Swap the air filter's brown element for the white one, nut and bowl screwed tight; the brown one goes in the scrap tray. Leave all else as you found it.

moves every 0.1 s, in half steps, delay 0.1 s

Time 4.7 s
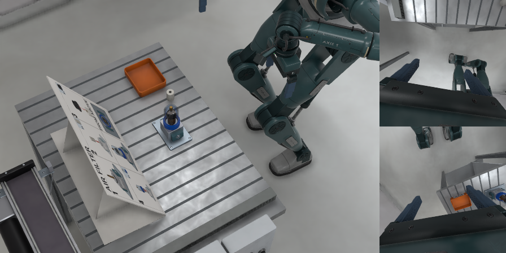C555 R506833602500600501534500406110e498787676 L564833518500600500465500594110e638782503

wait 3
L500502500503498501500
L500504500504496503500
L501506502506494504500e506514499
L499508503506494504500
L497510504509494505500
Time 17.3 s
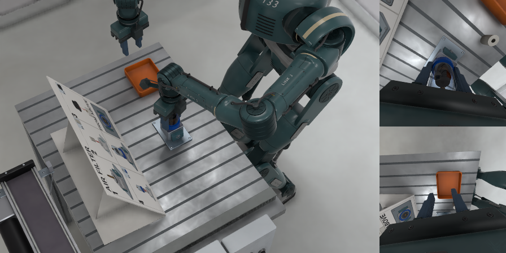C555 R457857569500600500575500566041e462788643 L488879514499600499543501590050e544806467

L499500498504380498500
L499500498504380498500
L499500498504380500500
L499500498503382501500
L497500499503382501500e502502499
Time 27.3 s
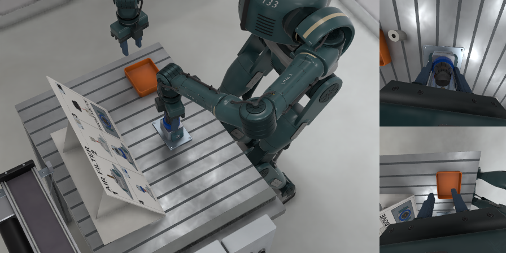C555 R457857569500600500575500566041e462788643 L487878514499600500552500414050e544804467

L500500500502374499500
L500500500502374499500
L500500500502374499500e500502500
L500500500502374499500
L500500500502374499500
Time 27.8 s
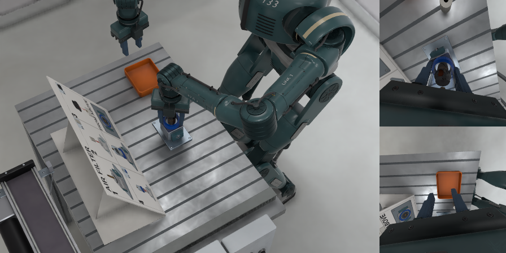C555 R457857569500600500575500566041e462788643 L488878514499600500600501509050e544805467

L498500501502376499500e500504500
L498500501504376498500
L498500501504374498500e500502500
L498500501504374498500
L497500499502374499500
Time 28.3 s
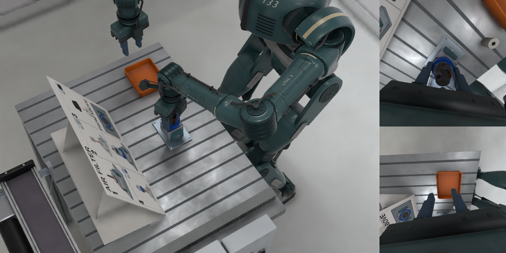C555 R457857569500600500575500567041e462788643 L488878514500600499535501594050e544806467

L497500499504374500500e500500500
L497500499503374501500
L497500499503374501500
L497498499503376501500
L497498499503374501500e502508499
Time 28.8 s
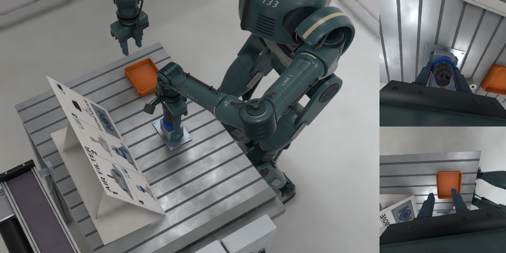C555 R457857569500600500575500566041e462788643 L488878514500600499431501573050e544807467

L496498497503374501500
L498498496503374501500e502502499
L498498496501374502500
L498500496500384500500
L499500498500424500500
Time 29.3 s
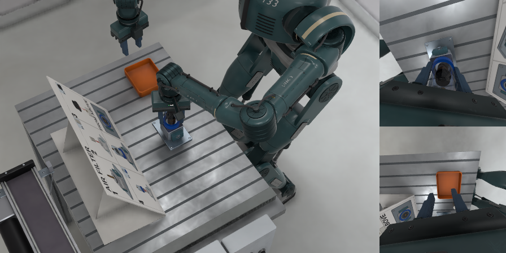C555 R457857569500600500575500566041e462788643 L488878514500600500404500470050e545808467

L499500498500468500500
hold
hold
L499500498500500500510
L499500498500500500508
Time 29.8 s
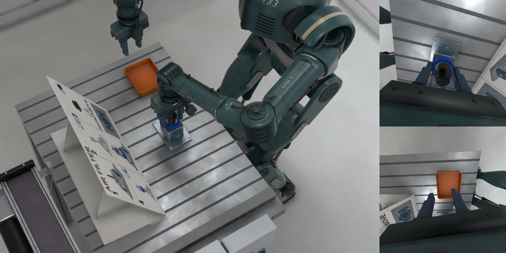C555 R457857569500600500575500566041e462788643 L488878514500600500414500449050e545809467

hold
hold
L502500499500510500500
L502500499500550500500e501490497
L500500500500596500500
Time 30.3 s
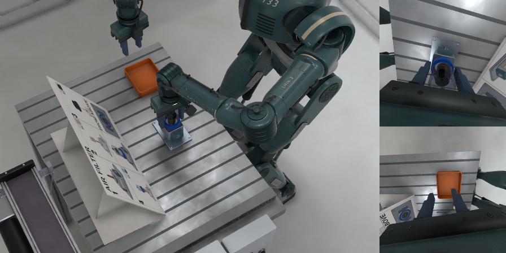C555 R457857569500600500575500566041e462788643 L488878514500600500411500454058e545808466

L498500501498620501500
L500498500499624503500e500494500
L501500502500626500500
L500500500500626500500e498492501
L500502500498626501500
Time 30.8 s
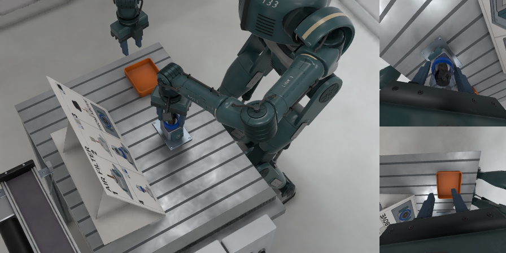C555 R457857569500600500575500566041e462788643 L488878514500600500417500555058e544807467

L500500500498626501500
L500500500500624500500e500496500
L500502500500624500500
L500502500499624503500e498490501
L500502500498626501500
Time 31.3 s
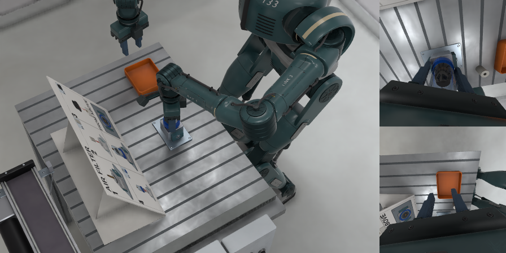C555 R457857569500600500575500566041e462788643 L488878514500600500513500599058e544806467

L500498500498626501500
L500500500500624500500
L502500499500626500500e500496500
L500502500498624501500
L500500500499626503500e498490501
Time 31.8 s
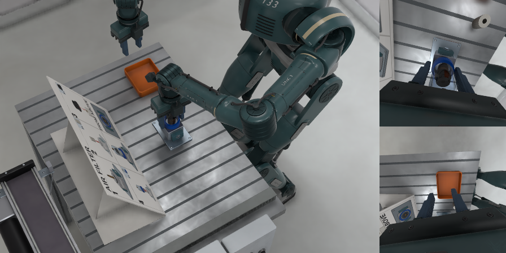C555 R457857569500600500575500566041e462788643 L488878514500600500595500531058e544805467

L500502500498626501500
L499498498498624501500
L500500500500624500500e500498500
L500502500500624500500
L498500501501618502480
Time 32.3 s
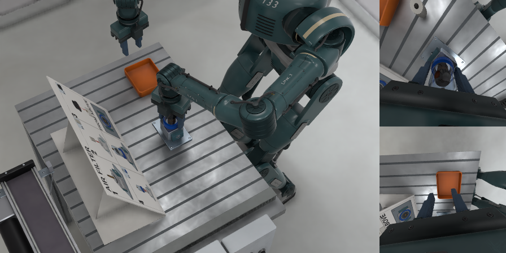C555 R457857569500600500575500567041e462788643 L488878514500600500570500429058e544804467

L501500502501576502500
L500500500500530500500
R500500500
L500500500500492500500e498492501
L500500500500450500500e500492500
